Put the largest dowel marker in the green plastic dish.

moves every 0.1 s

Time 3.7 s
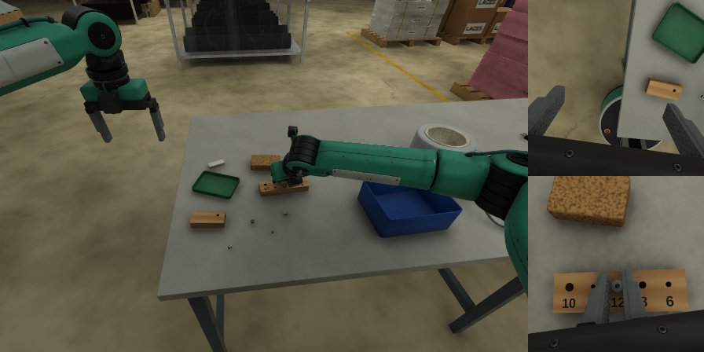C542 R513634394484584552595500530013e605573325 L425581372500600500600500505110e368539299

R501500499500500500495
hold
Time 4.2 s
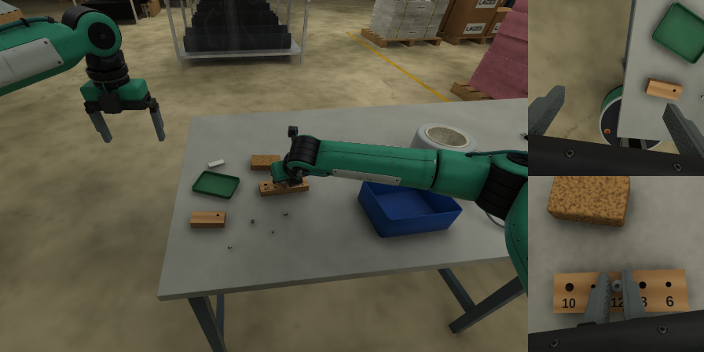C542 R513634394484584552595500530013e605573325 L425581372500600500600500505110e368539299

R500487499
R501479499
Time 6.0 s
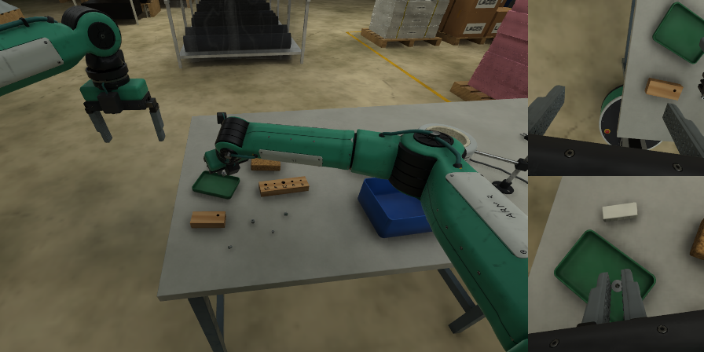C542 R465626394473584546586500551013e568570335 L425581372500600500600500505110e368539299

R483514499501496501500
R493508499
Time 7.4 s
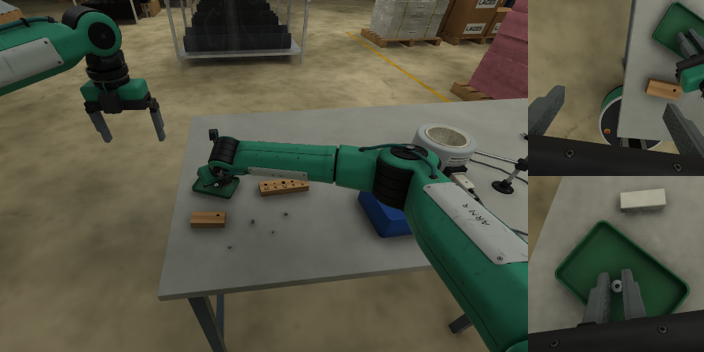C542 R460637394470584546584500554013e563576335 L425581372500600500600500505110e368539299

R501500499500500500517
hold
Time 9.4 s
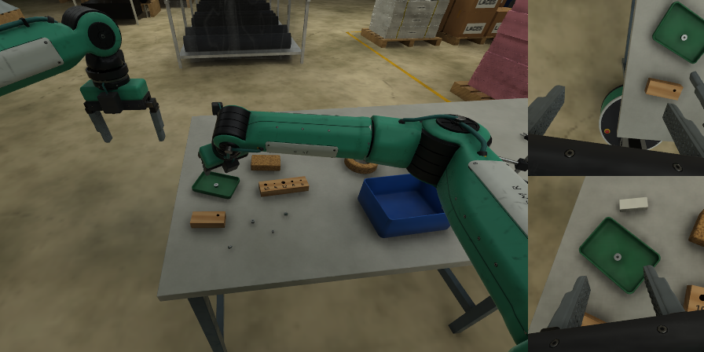C542 R468612382470584546584500554060e575562335 L425581372500600500600500505110e368539299

hold
hold
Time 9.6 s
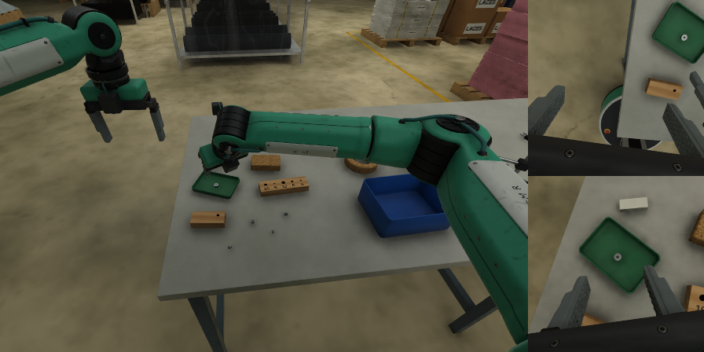C542 R468612382470584546584500554060e575562335 L425581372500600500600500505110e368539299

done
